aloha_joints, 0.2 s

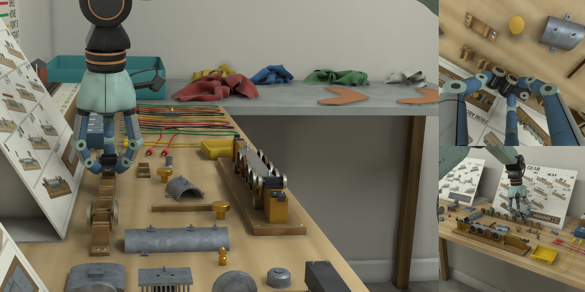R joints -15 49 63 -12 62 -84, 613 135 50, 3 -14 -99, -25 96 -14, 42, tips 0 -46 148, 18 9 148, -18 9 148. Torso joints 272. Base. Camera 340 1053 304, 10 -97 -23, -99 -11 3
[-0.267, 0.847, 1.092, -0.202, 1.080, -1.461, 0.29, 0.000, -0.046, 0.148, 0.018, 0.009, 0.148, -0.018, 0.009, 0.148, 0.272, 0.000, 0.000, 0.000]

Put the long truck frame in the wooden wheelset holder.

[-0.272, 0.850, 1.101, -0.223, 1.067, -1.434, 0.19, 0.000, -0.044, 0.147, 0.009, 0.007, 0.144, -0.009, 0.007, 0.145, 0.272, 0.000, 0.000, 0.000]
